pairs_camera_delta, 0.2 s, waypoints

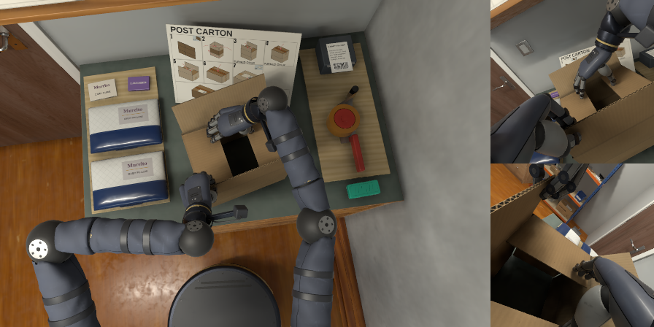R -38 -83 1033, -2 16 99, -98 19 -5, 96, tips 15 -9 123, 21 106 124, 3 106 126, -13 106 121, -28 103 103. L -85 61 925, 19 5 98, 35 93 -12, 0, tips 16 -39 124, 20 -52 125, 5 -51 124, -12 -51 122, -28 -49 110. Base. Camera 2034, 0 -23 -97

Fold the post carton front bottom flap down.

R: position x=+0 y=+0 z=+3 rotation rx=-0.4 ry=+0.1 rz=+0.0 thumb thumb_x=+1 thumb_y=+2 thumb_z=+0 index index_x=+0 index_y=+0 index_z=+0 middle middle_x=+0 middle_y=+1 middle_z=+0 ring ring_x=+0 ring_y=+0 ring_z=+0 little little_x=+0 little_y=+1 little_z=-1 | L: position x=-6 y=-13 z=+7 rotation rx=-4.0 ry=+1.5 rz=-0.4 thumb thumb_x=+4 thumb_y=-29 thumb_z=-14 index index_x=+0 index_y=+17 index_z=-8 middle middle_x=+0 middle_y=+7 middle_z=-4 ring ring_x=+1 ring_y=+7 ring_z=-3 little little_x=+0 little_y=+0 little_z=+0 | base forward=+0 left=+0 turn_left=+0.0
